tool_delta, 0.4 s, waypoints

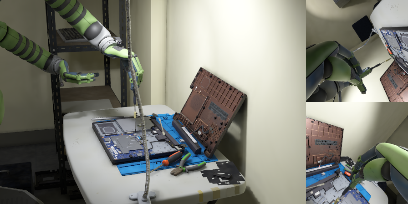R -66 394 1376, 28 93 -23, 70 -36 -62, 1, tips 17 33 146, 24 48 142, 6 50 141. L -223 397 1513, 98 0 -18, 18 -1 98, 26, tips 15 -20 147, 23 -62 144, 7 -62 144. Camera 597, 0 31 95, 100 0 0

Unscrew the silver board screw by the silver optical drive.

R504498500498464590499t501514499i497490495m500493497 L500500500500500500501t500501500i500500500m500500500
